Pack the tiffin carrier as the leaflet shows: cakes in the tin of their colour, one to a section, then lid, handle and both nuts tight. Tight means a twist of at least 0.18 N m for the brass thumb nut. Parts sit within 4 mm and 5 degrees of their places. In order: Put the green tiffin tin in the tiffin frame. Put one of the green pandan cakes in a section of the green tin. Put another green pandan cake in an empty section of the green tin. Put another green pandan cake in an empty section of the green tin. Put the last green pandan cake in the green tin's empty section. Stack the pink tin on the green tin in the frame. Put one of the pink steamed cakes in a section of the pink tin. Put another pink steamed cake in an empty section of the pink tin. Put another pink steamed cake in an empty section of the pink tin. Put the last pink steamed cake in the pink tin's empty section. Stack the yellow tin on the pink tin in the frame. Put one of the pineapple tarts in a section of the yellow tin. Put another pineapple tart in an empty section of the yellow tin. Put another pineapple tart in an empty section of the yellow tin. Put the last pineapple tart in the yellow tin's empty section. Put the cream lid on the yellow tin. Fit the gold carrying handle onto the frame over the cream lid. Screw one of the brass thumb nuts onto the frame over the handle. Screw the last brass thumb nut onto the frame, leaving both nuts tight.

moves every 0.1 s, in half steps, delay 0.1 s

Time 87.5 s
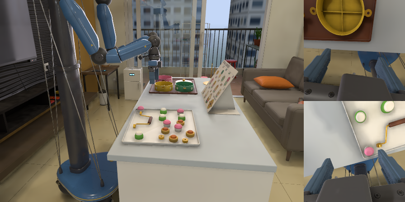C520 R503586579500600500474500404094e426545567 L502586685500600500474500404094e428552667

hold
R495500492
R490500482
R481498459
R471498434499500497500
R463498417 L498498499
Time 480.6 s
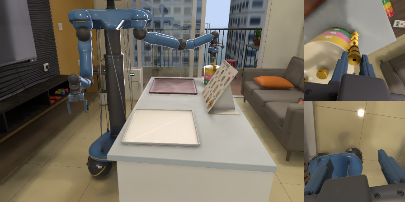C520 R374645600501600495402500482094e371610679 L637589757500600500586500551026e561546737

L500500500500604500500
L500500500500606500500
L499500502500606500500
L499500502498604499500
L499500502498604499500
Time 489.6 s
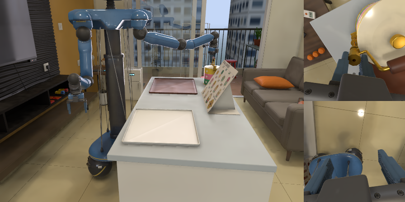C520 R374645600501600495402500482094e371610679 L636589758500600500420500440025e561546737

L503502499500602500500
L503502499501604498500
L501502498499604497500
L501502498498604499500
L500502500500604500500
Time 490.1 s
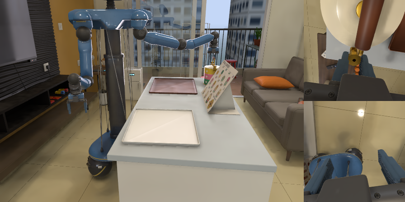C520 R374645600501600495402500482094e371610679 L637589758500600500406500533025e561546737

L500502500500596500500
L500502500500560500500
hold
hold
L500502500500500500500
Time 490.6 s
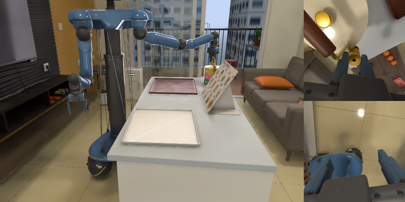C520 R374645600501600495402500482094e371610679 L637589758500600500438500579025e561546737

hold
L500502500500500500510
L500502500500498500505
hold
hold
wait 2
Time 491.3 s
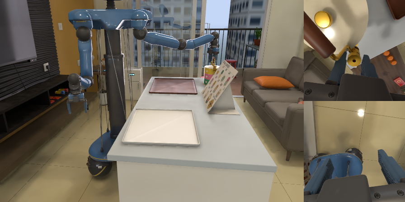C520 R374645600501600495402500482094e371610679 L637590758500600500438500578030e561546737

L500496500
L500482504
L500470507500494500504
L500478504500458500500
L499492502500418500500
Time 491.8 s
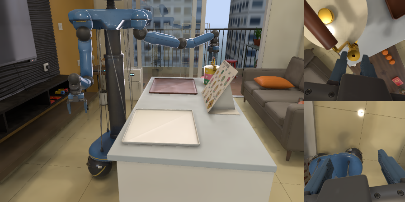C520 R374645600501600495402500482094e371610679 L637585759500600500428500569034e562544738

L500498500500400500500
L500500500500396500500
L500500500500396500500
L500500500500398500500
L500498500500398500500
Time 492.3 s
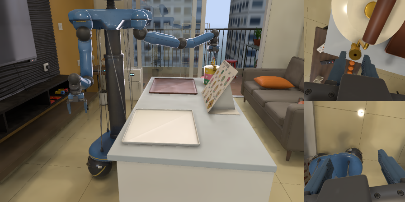C520 R374645600501600495402500482094e371610679 L637585759500600500402500479034e562544738

L500498500499396502500
L500500500499396502500
L500500500500396500500
L498500499500398500500
L498500499500398500500
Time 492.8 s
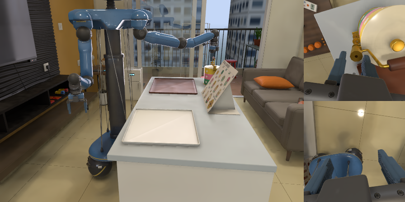C520 R374645600501600495402500482094e371610679 L637585759500600500463500407034e562544738

L500500500500396500500
L500500500500396500500
L500498500500398500500
L500498500499398502500
L500500500499396502500
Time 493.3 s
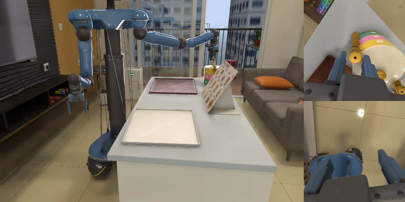C520 R374645600501600495402500482094e371610679 L637585759500600500556500417034e562543738

L499500502500396500500
L499500502500396500500
L500498500500398500500
L500498500500396500500
L498500499500396500500
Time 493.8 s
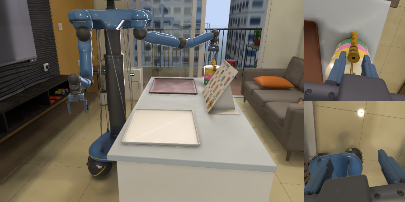C520 R374645600501600495402500482094e371610679 L637585759500600500600500501034e562544738

L500500500500398500500
L500500500500398500500
L500498500500396500500
L500500500500396500500
L500498500500396500500
